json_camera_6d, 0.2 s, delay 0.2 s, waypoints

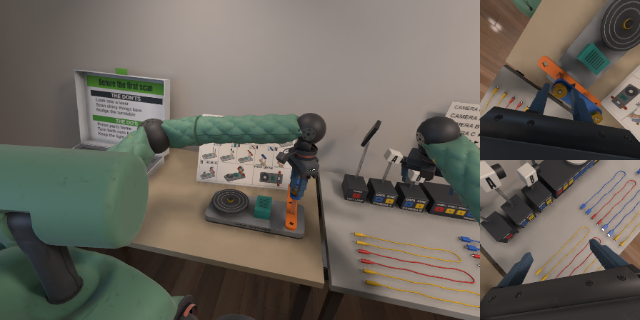R 570 72 789, 36 66 66, 71 26 -65, 110. L 182 92 833, -7 86 50, -27 -50 82, 40. Base. Camera 679, 6 -86 -50
{"right": {"position": [0.570, 0.072, 0.789], "rotation": [0.603, -0.704, 0.376, 0.713, 0.264, -0.649], "gripper": 0.110}, "left": {"position": [0.182, 0.092, 0.833], "rotation": [-0.960, 0.082, -0.269, -0.273, -0.500, 0.822], "gripper": 0.040}, "base": [0.000, 0.000, 0.000]}

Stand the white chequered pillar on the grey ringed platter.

{"right": {"position": [0.570, 0.072, 0.789], "rotation": [0.594, -0.705, 0.387, 0.723, 0.259, -0.640], "gripper": 0.110}, "left": {"position": [0.145, 0.037, 0.815], "rotation": [-0.910, 0.160, -0.383, -0.410, -0.481, 0.775], "gripper": 0.040}, "base": [0.000, 0.000, 0.000]}
